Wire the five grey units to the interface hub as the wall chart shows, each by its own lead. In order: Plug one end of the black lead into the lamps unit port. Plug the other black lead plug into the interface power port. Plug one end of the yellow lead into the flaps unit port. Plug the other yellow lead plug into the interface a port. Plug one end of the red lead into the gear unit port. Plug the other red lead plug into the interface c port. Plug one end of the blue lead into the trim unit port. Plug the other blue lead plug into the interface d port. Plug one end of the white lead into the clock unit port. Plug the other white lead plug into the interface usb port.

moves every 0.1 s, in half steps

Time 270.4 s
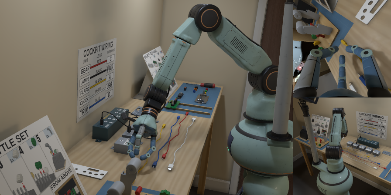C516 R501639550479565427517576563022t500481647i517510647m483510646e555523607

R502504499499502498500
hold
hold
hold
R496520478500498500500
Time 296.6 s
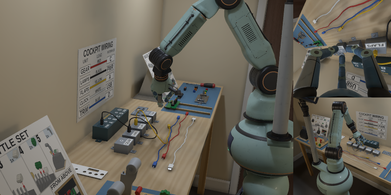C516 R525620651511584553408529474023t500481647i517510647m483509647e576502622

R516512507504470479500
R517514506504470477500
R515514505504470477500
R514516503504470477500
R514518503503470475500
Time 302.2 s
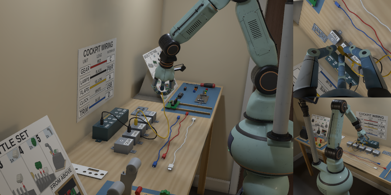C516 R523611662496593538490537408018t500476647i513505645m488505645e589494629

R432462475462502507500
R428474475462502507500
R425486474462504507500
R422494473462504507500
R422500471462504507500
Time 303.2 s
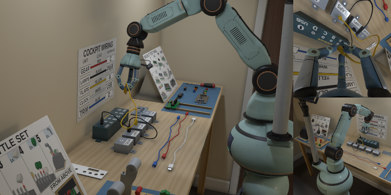C516 R482606645486594469484467407018t500476647i513505645m488505645e568509641

R437518478461504505500
R442520478461504505500
R448522482460504503500
R455524485460504503500
R465530488462504502500
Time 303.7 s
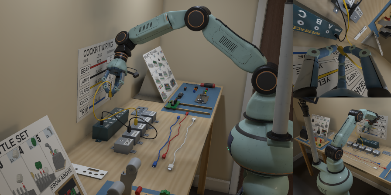C516 R468610639482577439483437425018t500476647i513505645m488505645e555526649

R473538491468502502500
R485552495479502502500
R495564498
R499562498
R502556499
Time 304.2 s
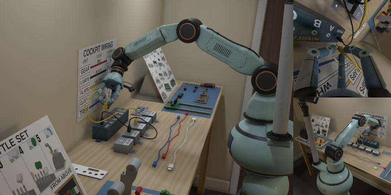C516 R465624638481569430483428433018t500476647i513505645m488505645e549540653

R502538499
R500524500
R500514500
hold
R500502500
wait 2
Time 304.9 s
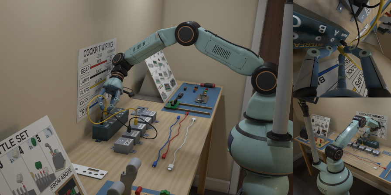C516 R465629638480569430483428433018t500476647i513505645m488505645e547543654

hold
hold
R505514502
R509526505
R504524505
R498514501
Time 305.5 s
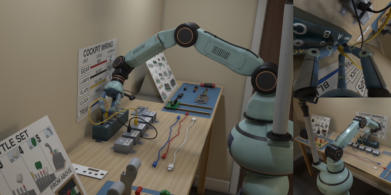C516 R466633639480569430483428433018t500476647i513505645m488505645e547545654

R496510495
R494508491
R496506495
R500506500
R501504504
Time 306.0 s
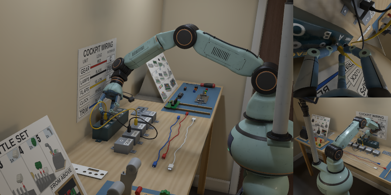C516 R465635638480569430483428433018t500476647i513506645m488505645e546546654

hold
hold
hold
hold
hold
hold
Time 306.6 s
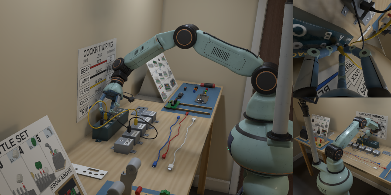C516 R465635638480569430483428433018t500476647i513506645m488505645e546547654

R499500498513500495500
R499498496529500491500
R500496496537500490500
R500498496539500491500
R499498496539498491500
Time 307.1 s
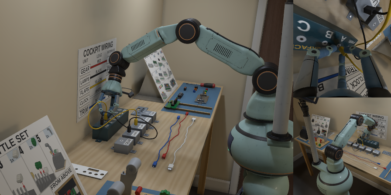C516 R465635638486585449479447418018t500476647i513506645m488506645e547540648

R499496496539498489500
R499498496539500489500
R498498494537500490500
R500500494539500489500
R500500496539500489500
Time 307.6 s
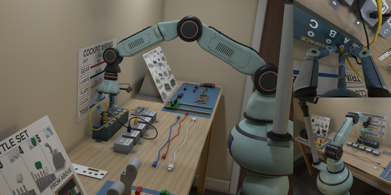C516 R465635638495598481476480405018t500476647i512506645m488506645e546536637

R499500496539500491500
R499500496535500490500
R499502496523500493500
R499506498
R500506500
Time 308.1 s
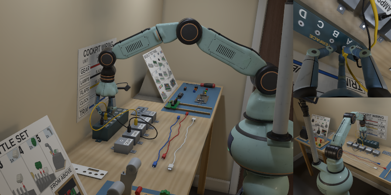C516 R465634638501600505475505403018t500476647i512506645m488506645e544538629

R501506497
hold
hold
hold
hold
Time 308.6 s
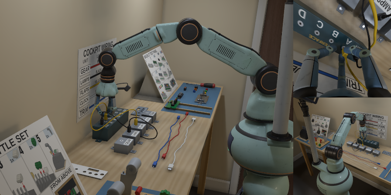C516 R465635637501600505475505403018t500476647i512506645m488505645e544538629

hold
hold
Ri490495498m511495497
Ri485492490m515493490
hold
Ri484496490m515497491
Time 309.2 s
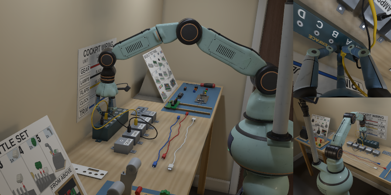C516 R465635637501600505475505403016t500476647i512501643m489500643e544538629

Ri485500492m514501493
Ri485500493
hold
hold
hold
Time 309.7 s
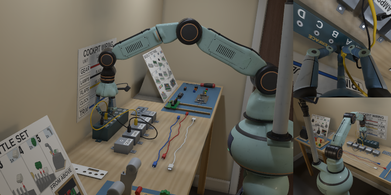C516 R465635637501600505475505403016t500476646i512502644m489502643e544538629

hold
hold
hold
hold
hold
